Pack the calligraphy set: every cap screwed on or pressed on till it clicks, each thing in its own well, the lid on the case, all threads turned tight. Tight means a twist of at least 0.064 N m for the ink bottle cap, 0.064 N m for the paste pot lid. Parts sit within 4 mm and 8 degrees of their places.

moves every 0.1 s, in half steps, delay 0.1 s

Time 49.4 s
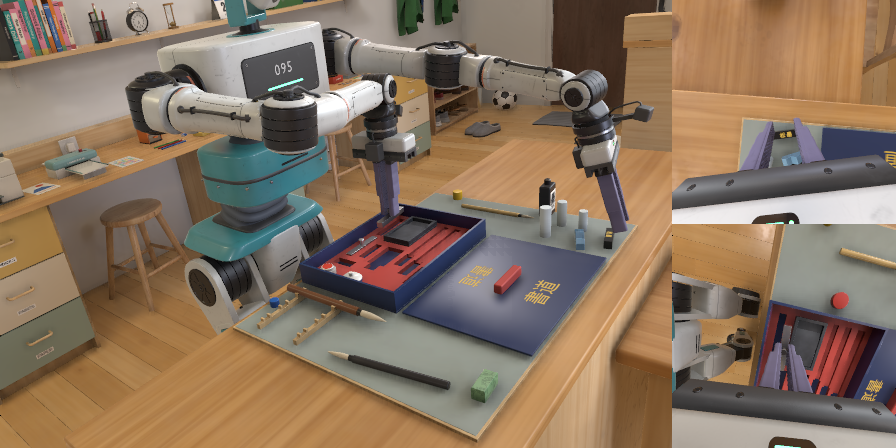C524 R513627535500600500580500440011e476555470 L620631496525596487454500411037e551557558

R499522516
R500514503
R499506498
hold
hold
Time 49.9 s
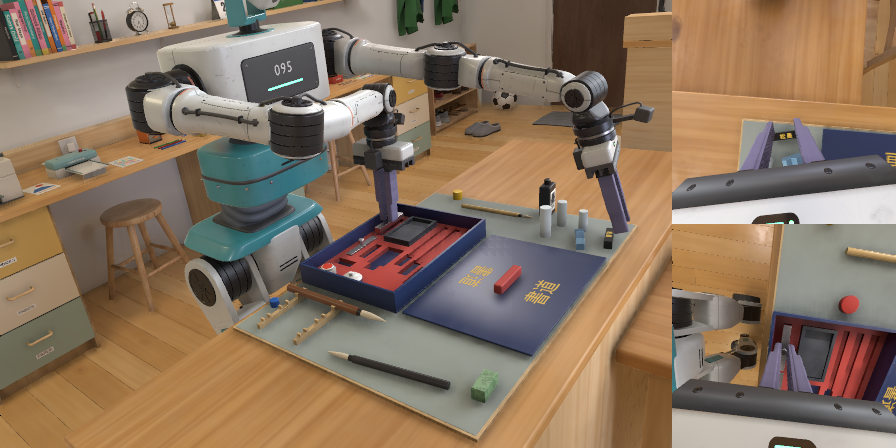C524 R512632539499600500577501436011e477558473 L620631496526596487454500411037e551557558

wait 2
R502500499 L500500500500500500539
L498502501
R502504499 L496504501
R501506502 L495504504
R501510502 L494504505499500498500
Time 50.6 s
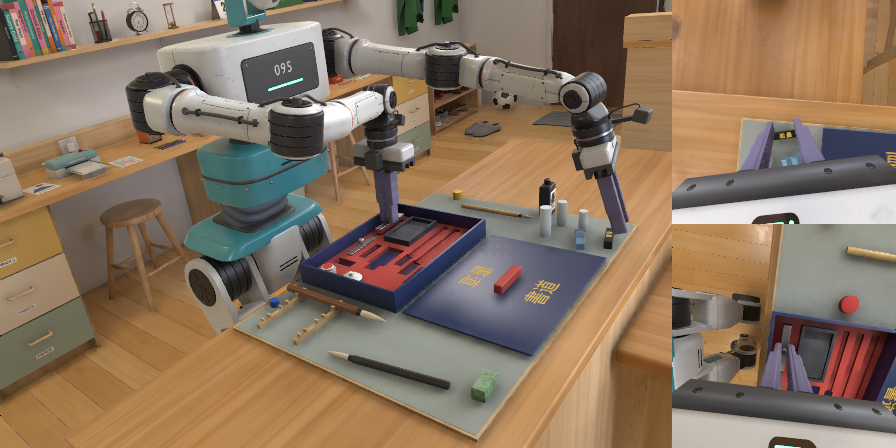C524 R513633538499600500577500436011e477559473 L620632496526596487454500411045e551557559

R500512500 L491504504
R500512500 L491506504
R500508500 L491506504
R500504500 L492508503
L495510504
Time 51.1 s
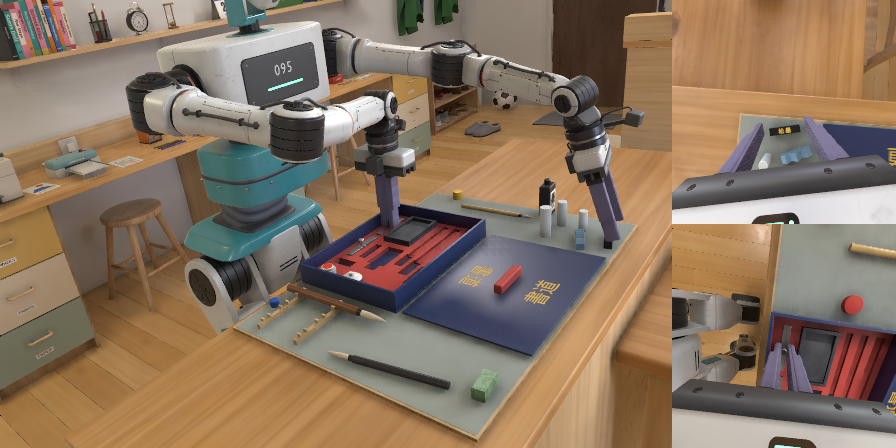C524 R513636539499600500577500436011e477560473 L618633497527595486454500411076e556558566

L494514502
L497514502
L498512501
L500508500
hold
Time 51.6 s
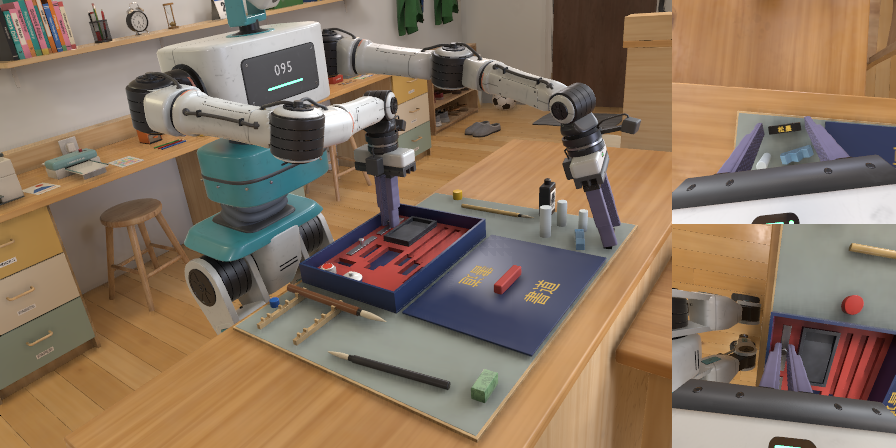C524 R513636539499600500577500436011e477560473 L617636498527595486454500411076e556559568

hold
hold
L500500500
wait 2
R500500500499500498510 L500500500500500500460
R500500500499500498508 L500500500500500500460
L500500500500500500460
hold
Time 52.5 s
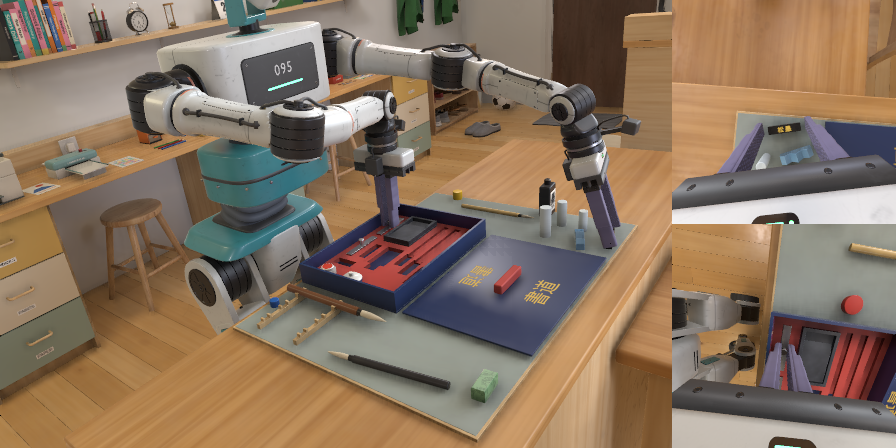C524 R513636539500600500577500436011e477560473 L617637498527595486454500411076e556560567

L500500500500500500460
L500500500500500500490
R500498500 L498494501500500500490
R500492500 L498486501500500500490
R500482500 L494472502
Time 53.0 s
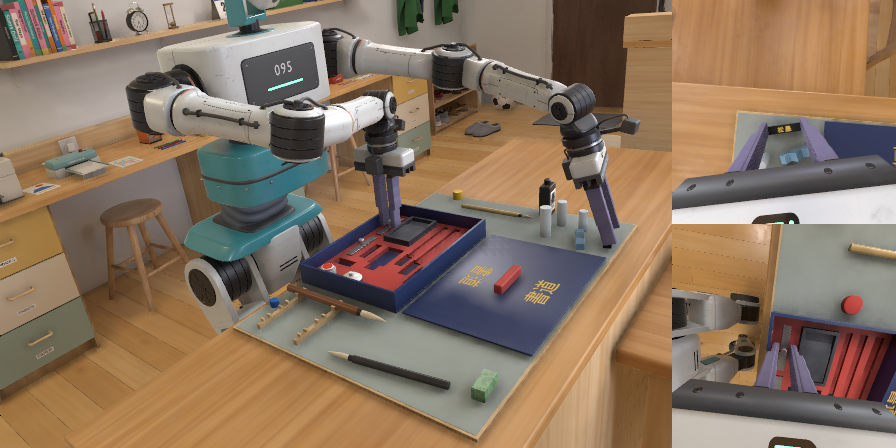C524 R513635539500600500577500436019e477560473 L617636498527595486454500411059e556559568

R500474500 L482458503e516470525
R495468496501502502500 L462448503500502500500e521462542
R486464488500506500500 L439446508501504502500e522464554
R476470473500514500500 L421452510501504502500e520468557
R463480460500522500500 L411458510501504502500e514474547
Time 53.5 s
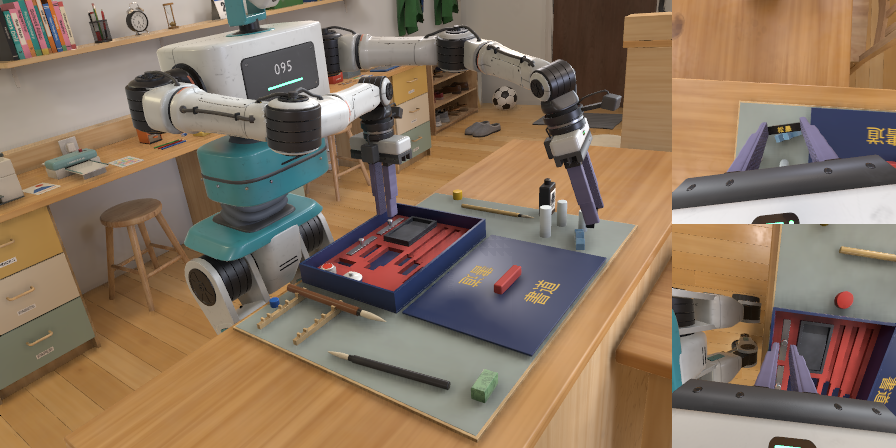C524 R511627537500600500574500433019e476556471 L606624499527595486452500412059e561552577

R451490446500528500500 L402468512501506502500e512478541
R442496438500532500500 L398476510500506503500e507480530
R437502434501534502500 L397490511501506502500
R438500431500536503500 L397500511501506502500
R437500430500536503500 L395508512501506502500
